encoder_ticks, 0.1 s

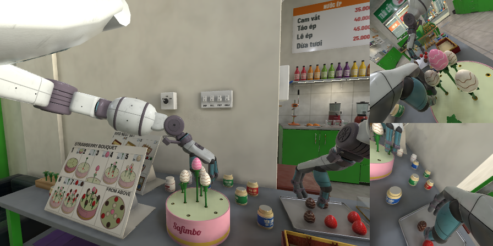R joints 93 65 -103 79 115 -33 -41, 743 -471 93, 2 0 -100, 79 62 1, 44, tips 21 25 153, 33 90 154, 9 90 155. L joints 94 25 -101 89 95 -38 -26, 685 -104 117, 4 -1 -100, -14 99 -2, 0, tips 21 -49 152, 33 -68 154, 8 -69 154. Torso joints 534. Base. Camera 34 -296 417, 92 37 -9, 37 -93 -2
3107,2786,880,2948,3353,1668,1587,44,21,25,153,33,90,154,9,90,155,3123,2338,899,3056,3126,1612,1755,0,21,-49,152,33,-68,154,8,-69,154,534,0,0,2048

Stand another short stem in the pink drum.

3107,2785,880,2948,3353,1668,1587,44,21,26,153,34,90,154,9,90,155,3118,2336,898,3053,3122,1615,1754,0,21,-62,147,32,-62,151,8,-62,151,533,0,0,2048
